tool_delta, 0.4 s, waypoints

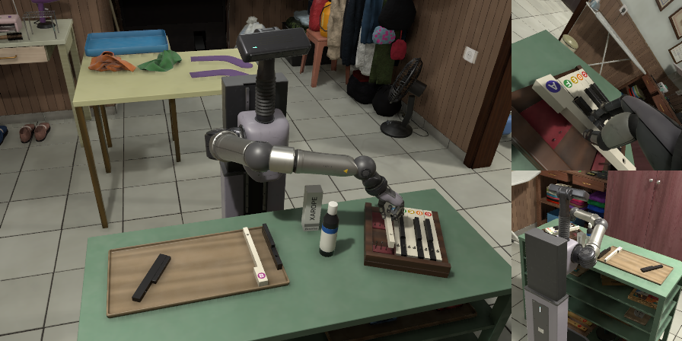R 418 860 1055, 3 100 2, 98 -2 -17, 9, tips 12 28 104, 20 49 105, 5 50 106, -8 36 46. Base. Camera 945, 1 55 83, 100 -2 0

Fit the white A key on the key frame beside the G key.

R499497510499500503491t501515495i498493497m500492496r500500500
